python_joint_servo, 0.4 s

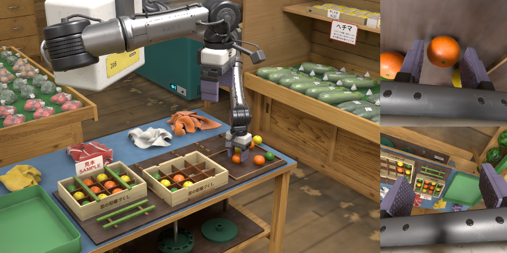R joints 117 51 -103 93 107 -97 42, 537 -313 608, 0 0 -100, 0 -100 0, 94. L joints 62 51 -122 89 62 -39 -47, 384 360 48, 0 0 -100, -97 26 0, 53. Torso joints 564. Base. Camera 901 -1306 1019, -36 82 -44, 92 40 0
right.servo_j([2.040, 0.884, -1.803, 1.627, 1.871, -1.690, 0.726])
right.gripper.move(0.094)
left.servo_j([1.076, 0.886, -2.129, 1.561, 1.082, -0.673, -0.823])
left.gripper.move(0.053)
torso.move(0.564)
base.move(0.000, 0.000, 0.000)

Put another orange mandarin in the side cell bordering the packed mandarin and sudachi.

left.servo_j([1.076, 0.886, -2.128, 1.561, 1.083, -0.673, -0.825])
left.gripper.move(0.040)
